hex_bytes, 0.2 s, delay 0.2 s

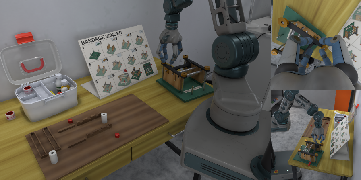R 172 467 1071, 0 100 0, -35 0 94, 38, tips 0 -28 158, 28 0 157, 0 28 157, -28 0 157. Base. Camera 624, 0 52 85, 100 0 0

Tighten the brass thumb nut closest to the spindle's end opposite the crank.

7CE8B68087FB7EA4EBC37800800800800800800800800800800800800800800800
